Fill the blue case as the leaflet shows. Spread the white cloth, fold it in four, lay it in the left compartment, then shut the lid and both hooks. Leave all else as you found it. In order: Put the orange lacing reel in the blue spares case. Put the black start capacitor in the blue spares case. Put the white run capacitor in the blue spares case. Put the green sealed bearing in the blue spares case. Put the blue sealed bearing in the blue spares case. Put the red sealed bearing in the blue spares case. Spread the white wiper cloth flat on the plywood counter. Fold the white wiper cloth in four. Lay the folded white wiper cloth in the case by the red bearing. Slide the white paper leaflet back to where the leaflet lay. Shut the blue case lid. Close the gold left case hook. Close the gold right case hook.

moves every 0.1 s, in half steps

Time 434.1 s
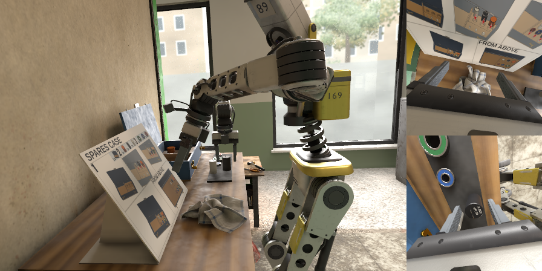C511 R518586550500600500599500489061e529511619 L477555448458591505511500599111e543493389

R500508500
hold
hold
R500500500500500500469
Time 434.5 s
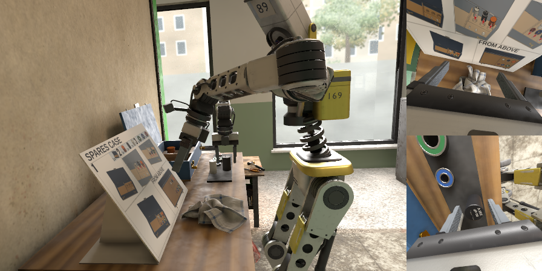C511 R518587550500600500599500489061e529512619 L477555448458591505511500599111e543493389

hold
hold
hold
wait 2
R500486500500500500490
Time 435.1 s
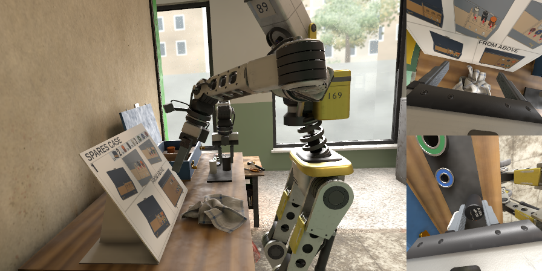C511 R518587550500600500599500489036e529512619 L477555448458591505511500599111e543493389

R500470500
R500448500
R496432503
R487430511e509456512
